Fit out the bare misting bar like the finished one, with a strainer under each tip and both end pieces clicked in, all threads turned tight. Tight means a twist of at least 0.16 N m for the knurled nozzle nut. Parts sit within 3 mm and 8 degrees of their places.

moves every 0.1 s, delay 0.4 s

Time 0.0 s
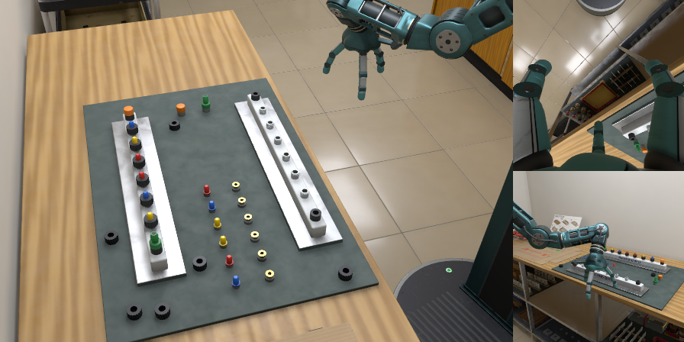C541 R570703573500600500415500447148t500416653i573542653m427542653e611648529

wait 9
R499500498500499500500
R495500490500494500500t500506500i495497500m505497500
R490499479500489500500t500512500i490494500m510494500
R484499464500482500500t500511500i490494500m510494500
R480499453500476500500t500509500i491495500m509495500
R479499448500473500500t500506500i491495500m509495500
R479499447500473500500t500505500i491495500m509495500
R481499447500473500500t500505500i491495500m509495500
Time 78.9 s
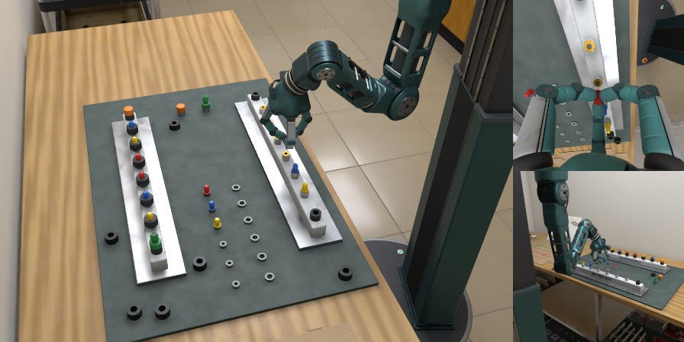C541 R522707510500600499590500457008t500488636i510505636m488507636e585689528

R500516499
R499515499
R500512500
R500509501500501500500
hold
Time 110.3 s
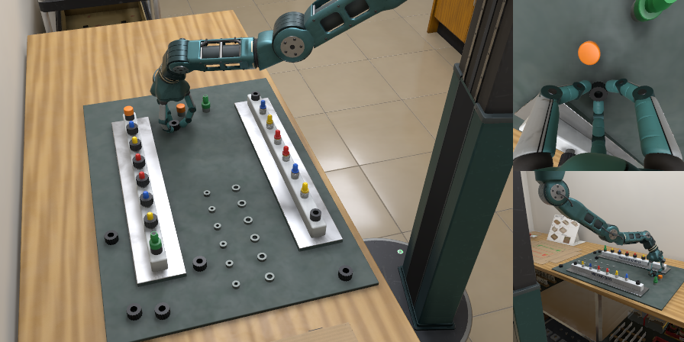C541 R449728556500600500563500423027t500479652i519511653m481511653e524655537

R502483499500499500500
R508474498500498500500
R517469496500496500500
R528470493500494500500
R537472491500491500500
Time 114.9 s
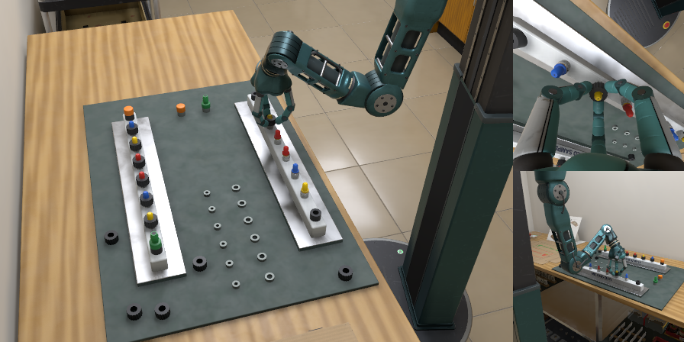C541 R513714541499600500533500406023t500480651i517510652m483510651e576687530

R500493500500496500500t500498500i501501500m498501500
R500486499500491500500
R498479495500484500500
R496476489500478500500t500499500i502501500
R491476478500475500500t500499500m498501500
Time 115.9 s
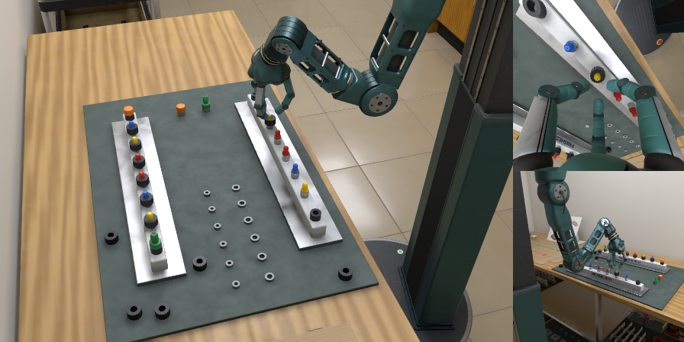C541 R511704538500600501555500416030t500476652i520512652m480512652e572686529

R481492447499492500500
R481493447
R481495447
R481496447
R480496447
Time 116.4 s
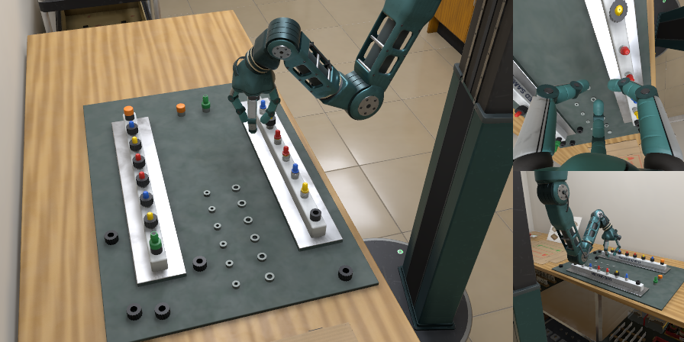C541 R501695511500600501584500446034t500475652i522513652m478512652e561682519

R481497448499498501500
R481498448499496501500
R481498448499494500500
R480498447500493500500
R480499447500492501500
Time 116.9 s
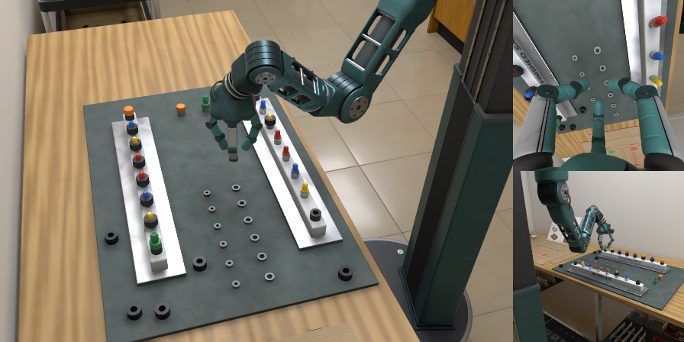C541 R491692482500600501585500448034t500475652i522513652m478513652e550672503

R481499449499493501500
R483500453499495501500
R487500465
R491500478499499500500
R495499490
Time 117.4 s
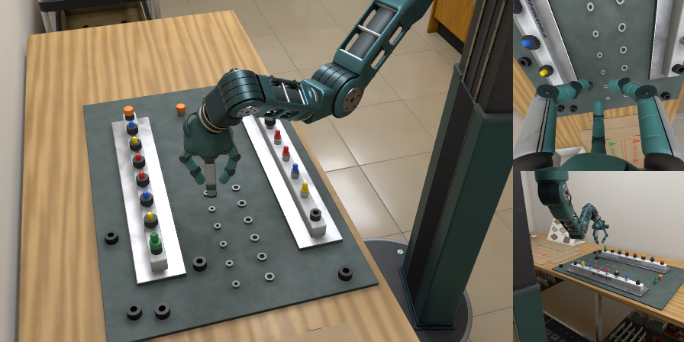C541 R481691454500600501591500457034t500475652i522513652m478513652e543657487

R498499497
R499500500499500501500
hold
hold
R500501501
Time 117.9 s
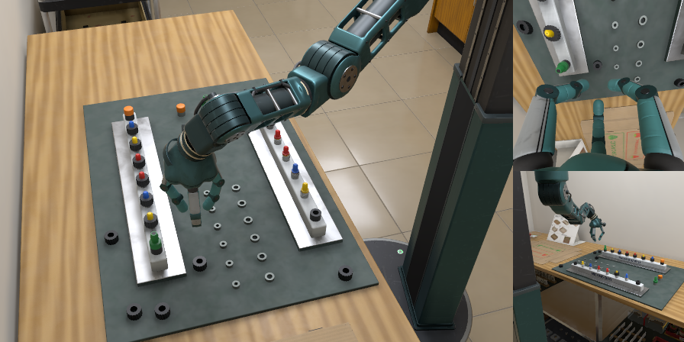C541 R475691437501600501592500462034t500475652i522513652m478513652e537639477

R500504501e500504500
R500511501e500510500
R500518500e500516500
R500524500e500520500
R500524499e500520500
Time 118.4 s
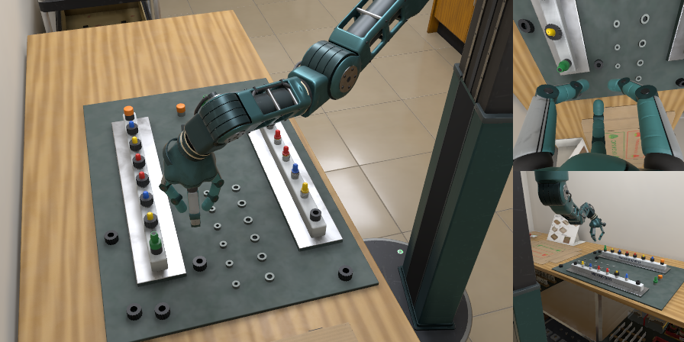C541 R475691437500600500593500462034t500475652i522513652m478513652e538640477

R500521500e500520500
R500517500e500519500
R500518501e500519500
R500518500e500518500
R500518500e500518500
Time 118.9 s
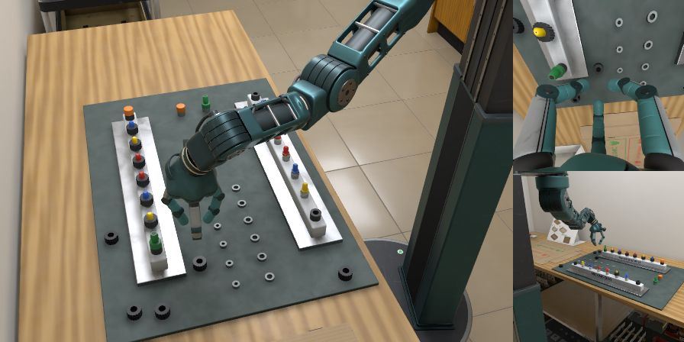C541 R475701437500600500592500462034t500475652i522513652m478513652e538648477

R500518500e500518500
R500517500e500518500
R500517500e499518500
R500513500e499518499
R500507500e499513499
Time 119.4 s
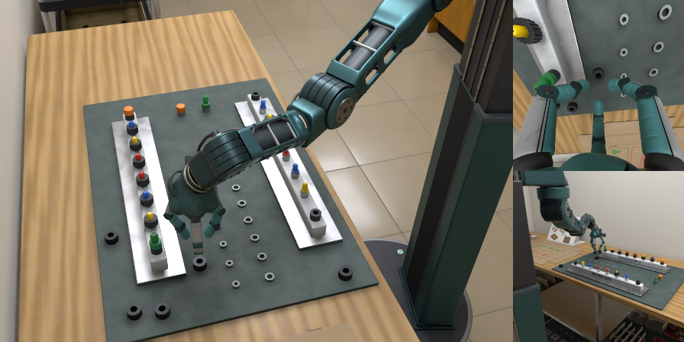C541 R475711437500600500592500462034t500475652i522513652m478513652e538658477

hold
hold
hold
hold
hold
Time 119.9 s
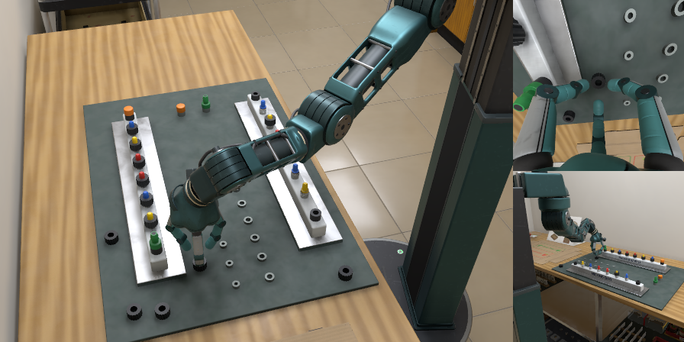C541 R475719437500600500593500462034t500475652i522513652m478513652e538667477

hold
hold
R500506500
R500513500
R500517500
R499517500
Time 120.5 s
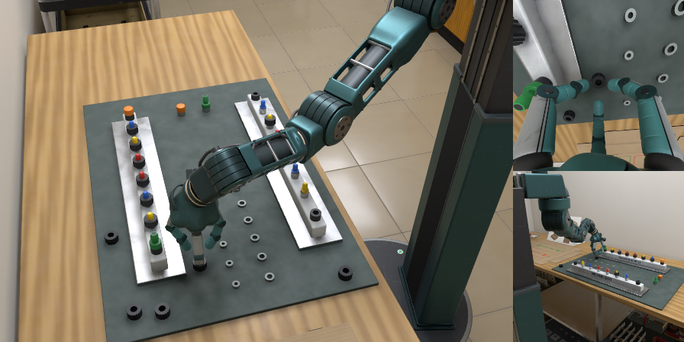C541 R475719437500600500592500462034t500475652i522513652m478513652e538667477

R499514500
R500509500
R500504500
hold
hold
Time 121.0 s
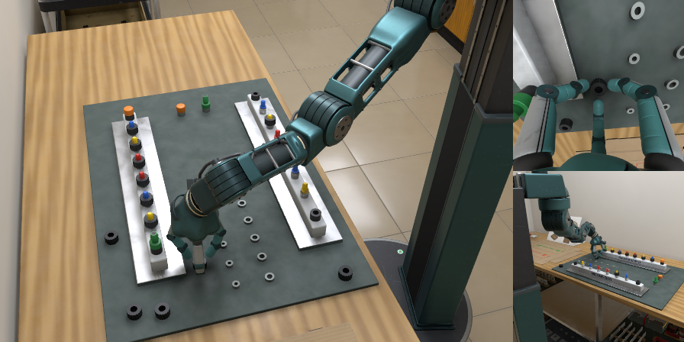C541 R475726437500600500592500462034t500475652i522513652m478513652e538667477

R500500500t500502501i498499500m501499501
Rt500504501i496498500m503498501
Rt500504500i496498500m504498500
Rt500506500i496497500m505497500
Rt500506500i495497500m505497500
Rt500502499i497498499m503498499
Rt500506496i490494494m510494494
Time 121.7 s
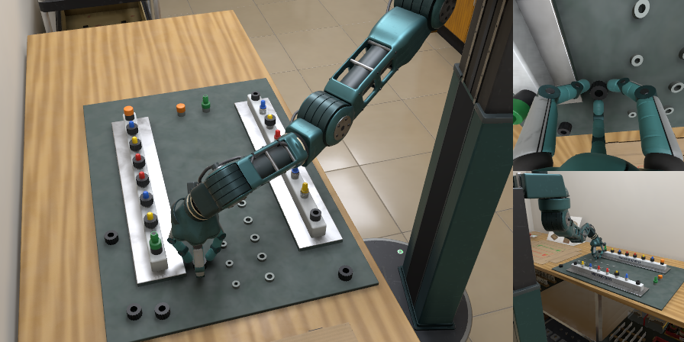C541 R474728437500600500592500462031t500476653i520512653m479512653e538667477

Rt500511494i484491491m516491491
Rt500513494i484491491m516491491
hold
hold
R500498501
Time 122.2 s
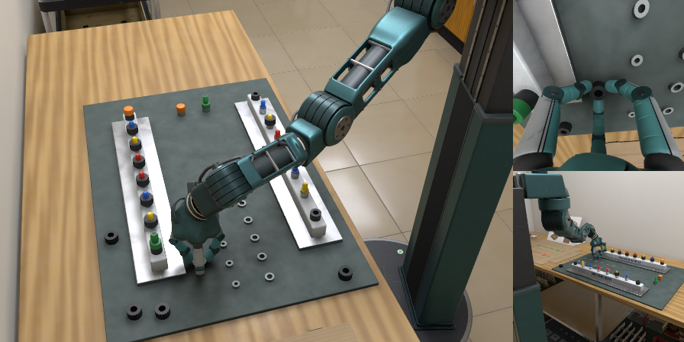C541 R475727437500600500592500462024t500479653i518510653m482510653e538667477

R500493500e500492500
R500485500e500483500
R500477500e500477500
R501474501e500478500
R500471501e500477500
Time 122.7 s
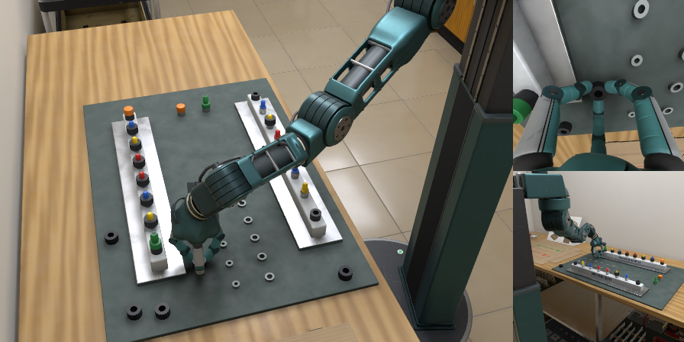C541 R474727437500600500592500462023t500480652i517510652m483510652e538668477

R500474500e500477500
R500477500e500477499
R500479500e500477499
R500477500e500477500
R500477500e500477500
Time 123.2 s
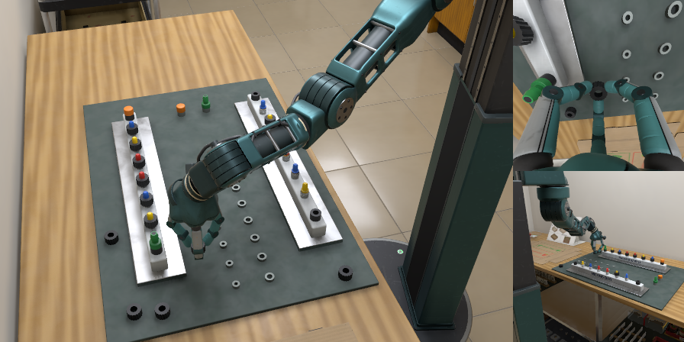C541 R474714437500600500592500462023t500480652i517510652m483510652e538657477

R500482500e500477500
R500489500e500481499
Re500492500
hold
hold
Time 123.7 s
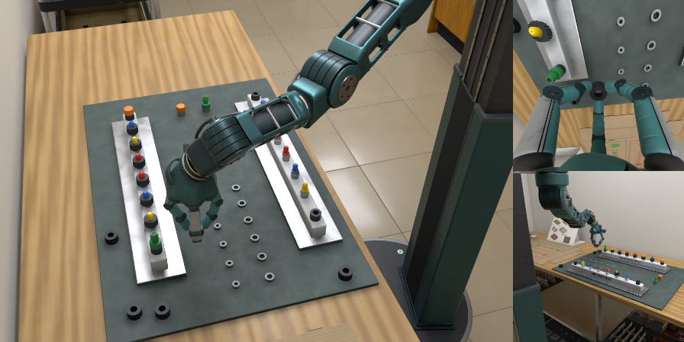C541 R474702437500600500592500462023t500480652i517510652m483510652e538645477

hold
hold
R509499507500499500500
R519499514500497500500
R529500520500494500500
R533499523500490500500
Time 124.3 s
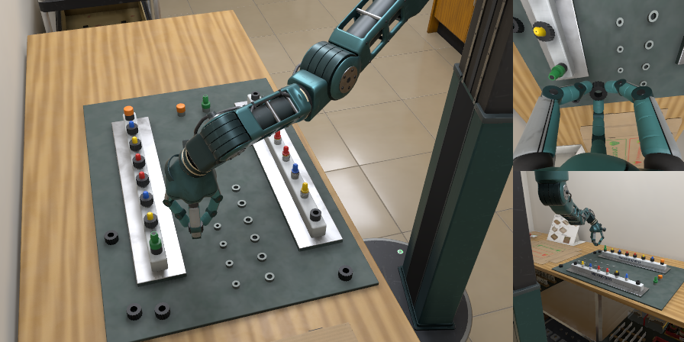C541 R474700437500600500592500462023t500480652i517510652m483510652e538640477

R536499526501486499500
R541499530501480499500
R545499533500475499500
R547499534500471499500
R546499534501471500500
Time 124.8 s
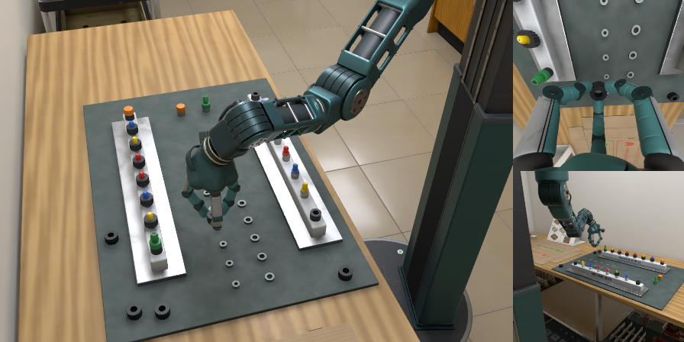C541 R485700445499600499595501470023t500480652i517510652m483510652e547659485

R546501534501473500500
R545503533500476499500
R543505531500481499500
R538507527501487499500
R527507519501493499500
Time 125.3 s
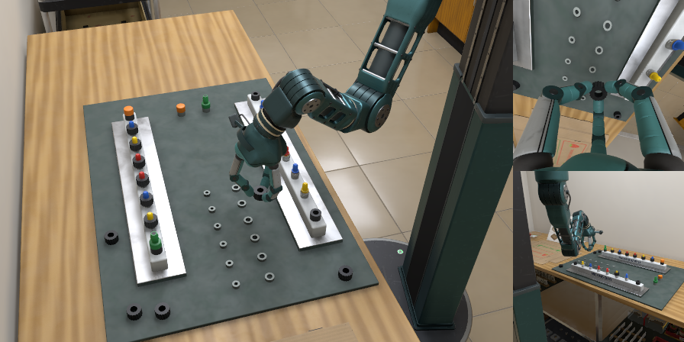C541 R508699462499600500599501515023t500480652i517510652m483510652e564679503

R516506511
R507503504500499499500
hold
R499500500
hold
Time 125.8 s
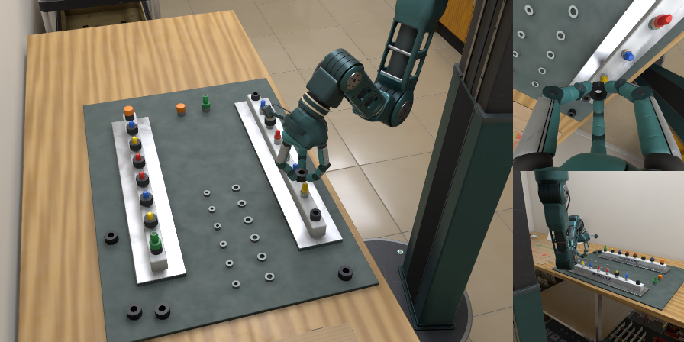C541 R529702477499600500590501544023t500480652i517510652m483510652e580687520

R500503500
R500510500
R500515500500499500500
R500515500500498500500
R500513500
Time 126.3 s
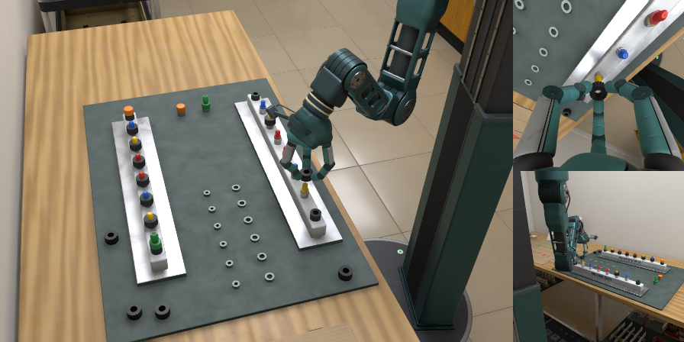C541 R531702478500600500590500544023t500480652i517510652m483510652e582688521

R500511500500499500500
R500510500
R500509500500499500500
R500507500
R500504500
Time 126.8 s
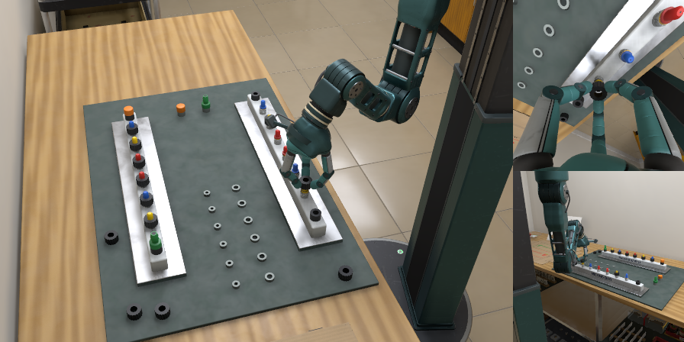C541 R531709478500600500589500546023t500480652i517510652m483510652e585688524

hold
hold
R500501500500518500500
R500501500500536500500
R500501499500544500500
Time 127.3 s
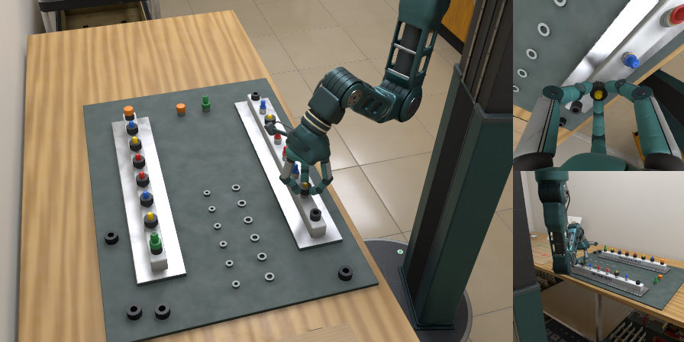C541 R530713478500600500588500547023t500481652i517510652m483510652e586689526

R500501499500544500500
R500501499500540500500
R500501499500533500500
R500500499500520500500
hold
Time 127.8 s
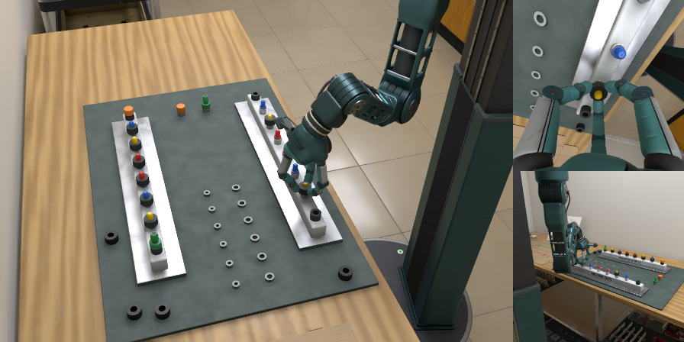C541 R530713478500600500599500516023t500481652i517510652m483510652e585688523

hold
R500501499500502500500t500509496i488493494m512494494
R500501499500503500500t500503499i496497498m504498498
R500500499t500499500i501500500m499500500
R500499499500500500500t500499500m499501500
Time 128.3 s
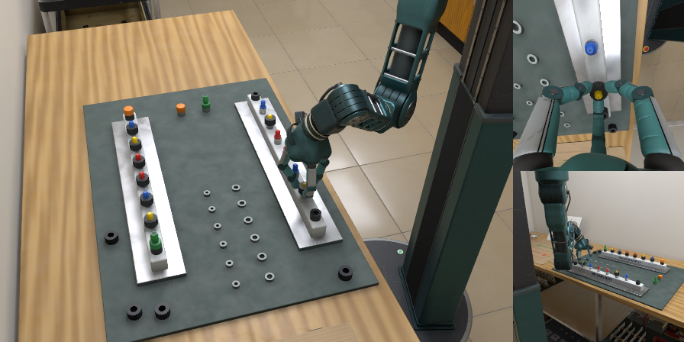C541 R530713478500600500592500462023t500481652i517510652m483510652e582687517

R500493499500495500500t500498500i501501500m499501500
R501486498500490500500t500498500i501501500m498501500
R503483492500487500500t500495500i505503500m495503500
R507485483500486500500t500495500m495503500
R512492469500486500500t500496500
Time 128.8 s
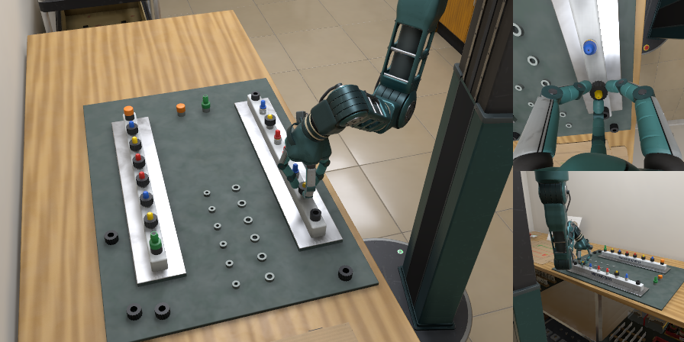C541 R530713478500600500591500460026t500479652i519511652m482511652e581687517

R517500456500486500500m498501500
R519506451500482500500t500499500
R519510451500476500500
R518513454500473500500
R517515456499472499500m499500500
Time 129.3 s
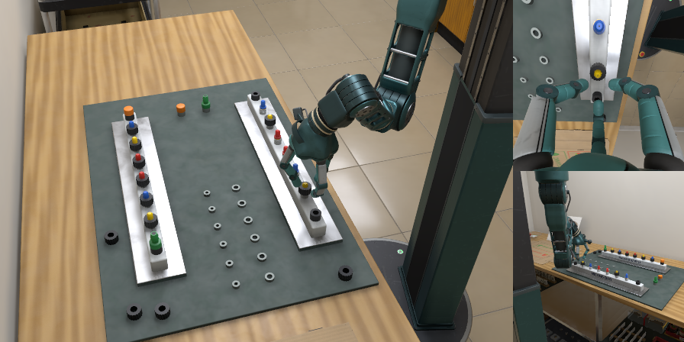C541 R532706472500600500598500479037t500473652i523513653m477513652e580686513

R517517458499475499500
R516519461499480500500
R512517470499488500500
R507513481499495500500
R503506491
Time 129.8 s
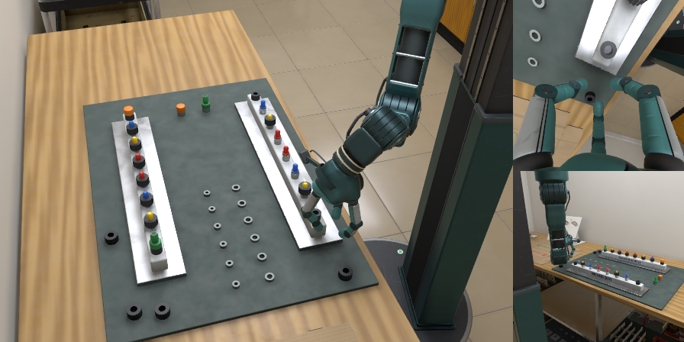C541 R543712445500600501597500524039t500472652i524514653m476514652e582683504

R501502498
hold
hold
R499506500
R499513499
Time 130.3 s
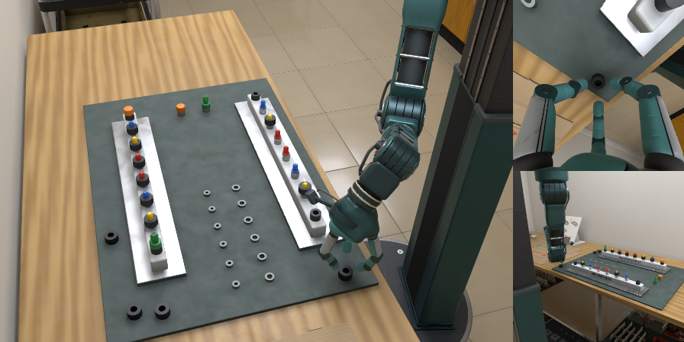C541 R549719431500600501590500543040t500472652i524514653m476514652e583682498

R500518500
R500518500
R500515500
R500510500499499500500
hold
